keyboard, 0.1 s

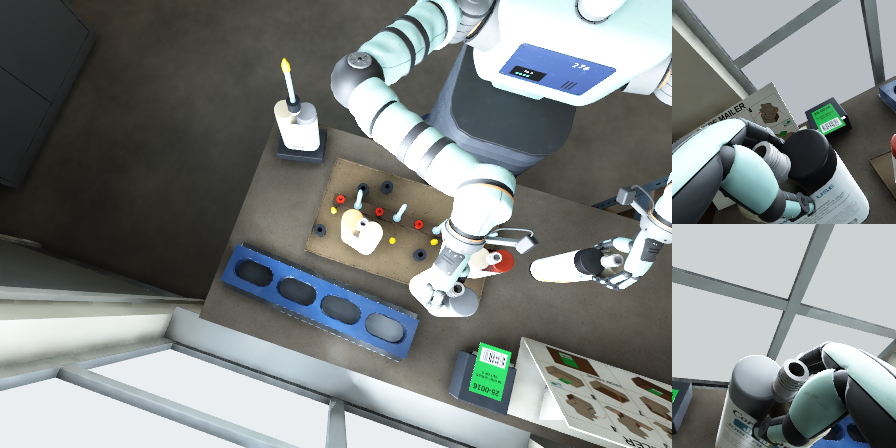R 193 691 28, 28 91 -29, -73 0 -68, 44, tips 13 9 105, 16 66 105, 3 66 106. L 505 759 83, -21 98 1, 5 0 100, 44, tips 13 -10 105, 19 -66 106, 4 -67 106. Base. Camera 1061, 0 98 21, 100 0 0

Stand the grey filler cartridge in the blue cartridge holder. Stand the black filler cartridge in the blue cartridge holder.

R> r1 w2 x15 L> r1 w2 x15
